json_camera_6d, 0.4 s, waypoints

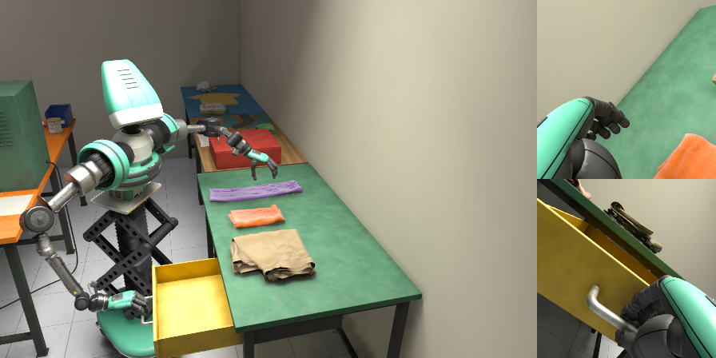R -484 502 1612, 54 68 50, 80 -60 -4, 0, tips 15 44 123, 21 59 125, 4 58 125, -13 61 121, -28 59 109. L -19 -11 1947, 19 90 40, -97 11 21, 76, tips 15 -1 125, 21 -92 126, 4 -92 126, -12 -92 122, -27 -92 108. Base. Camera 1841, 1 -90 -43
{"right": {"position": [-0.484, 0.502, 1.612], "rotation": [-0.271, -0.419, 0.867, 0.797, -0.602, -0.042], "gripper": 0.000, "thumb": [0.015, 0.044, 0.123], "index": [0.021, 0.059, 0.125], "middle": [0.004, 0.058, 0.125], "ring": [-0.013, 0.061, 0.121], "little": [-0.028, 0.059, 0.109]}, "left": {"position": [-0.019, -0.011, 1.947], "rotation": [-0.140, 0.430, -0.892, -0.971, 0.115, 0.208], "gripper": 0.076, "thumb": [0.015, -0.001, 0.125], "index": [0.021, -0.092, 0.126], "middle": [0.004, -0.092, 0.126], "ring": [-0.012, -0.092, 0.122], "little": [-0.027, -0.092, 0.108]}, "base": [0.000, 0.000, 0.000]}

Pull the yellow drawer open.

{"right": {"position": [-0.487, 0.501, 1.610], "rotation": [-0.263, -0.426, 0.866, 0.798, -0.600, -0.053], "gripper": 0.000, "thumb": [0.015, 0.051, 0.121], "index": [0.021, 0.054, 0.123], "middle": [0.004, 0.055, 0.124], "ring": [-0.013, 0.060, 0.121], "little": [-0.028, 0.058, 0.109]}, "left": {"position": [-0.020, -0.012, 1.947], "rotation": [-0.140, 0.430, -0.892, -0.971, 0.116, 0.209], "gripper": 0.076, "thumb": [0.015, -0.001, 0.125], "index": [0.021, -0.092, 0.126], "middle": [0.004, -0.093, 0.126], "ring": [-0.012, -0.093, 0.122], "little": [-0.028, -0.094, 0.107]}, "base": [0.000, 0.000, -0.001]}
